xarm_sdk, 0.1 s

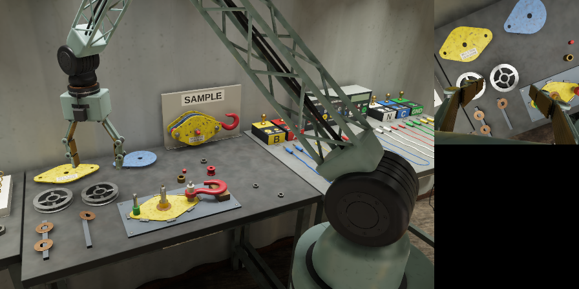R 451 -697 131, -1 2 -100, -87 50 2, 134. Camera 520 376 694, -38 -82 -44, -91 42 1
arm.set_servo_cartesian([451.3, -697.2, 130.9, 178.8, 0.3, -119.9])
arm.set_gripper_position(645)

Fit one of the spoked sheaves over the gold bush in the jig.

arm.set_servo_cartesian([456.7, -702.9, 87.2, 180.1, -0.1, -119.9])
